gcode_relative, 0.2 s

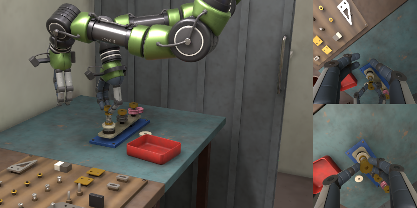R 566 65 114, 16 -9 -98, 84 -50 19, 18, tips 0 -17 143, 12 15 145, -12 20 146. L 640 203 170, 0 0 -100, 74 -67 0, 23, tips 0 20 145, 12 -19 146, -12 -19 146. Base. Camera -99 1277 560, 37 -88 -30, -92 -39 2

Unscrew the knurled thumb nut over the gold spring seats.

T1 G91 G1 X0.3 Y-1.0 Z0.0 A-0.1 B0.1 C25.3 S2.6
T2 G91 G1 X0.0 Y0.0 Z0.0 A0.0 B0.0 C0.0 S23.2
M100 (base) -0.3 0.2 0.0
